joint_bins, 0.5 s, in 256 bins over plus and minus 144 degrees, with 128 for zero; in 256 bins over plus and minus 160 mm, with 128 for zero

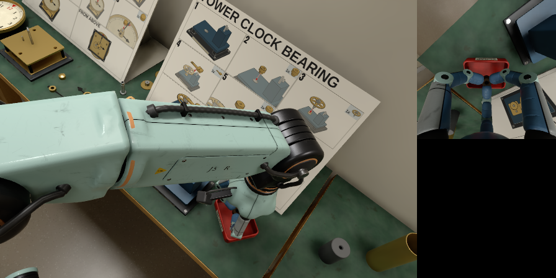R joints 5 39 59 1 71 -56, 609 -56 42, 0 1 -100, 64 77 0, 12, tips 0 -14 131, 13 7 132, -11 7 132. Torso joints 167. Base. Camera 361 -188 612, 39 44 -81, 88 -43 19

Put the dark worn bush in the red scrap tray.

128 129 129 128 126 128 0 128 128 128 128 128 128 128 128 128 128 128 128 128
